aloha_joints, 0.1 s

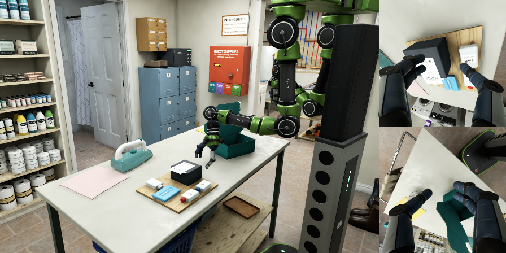R joints 10 1 131 -16 -95 -162, 461 -320 326, 0 0 -100, -82 57 0, 40, tips 0 -29 146, 12 28 146, -12 28 146. L joints 29 -14 112 -24 -110 -37, 336 413 131, 31 18 -93, -95 14 -29, 65, tips 0 42 146, 12 -41 147, -12 -40 147. Torso joints 841. Base. Camera -554 1192 671, 75 -59 -29, -61 -79 0
[0.511, -0.248, 1.957, -0.417, -1.911, -0.649, 0.52, 0.000, 0.042, 0.146, 0.012, -0.041, 0.147, -0.012, -0.040, 0.147, 0.180, 0.024, 2.279, -0.272, -1.650, -2.829, 0.32, 0.000, -0.029, 0.146, 0.012, 0.028, 0.146, -0.012, 0.028, 0.146, 0.841, 0.000, 0.000, 0.000]

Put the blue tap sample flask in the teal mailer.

[0.653, -0.287, 1.965, -0.384, -1.928, -0.425, 0.52, 0.000, 0.041, 0.145, 0.012, -0.041, 0.147, -0.012, -0.041, 0.147, 0.179, 0.024, 2.278, -0.273, -1.650, -2.829, 0.32, 0.000, -0.029, 0.146, 0.012, 0.028, 0.146, -0.012, 0.028, 0.146, 0.841, 0.000, 0.000, 0.000]
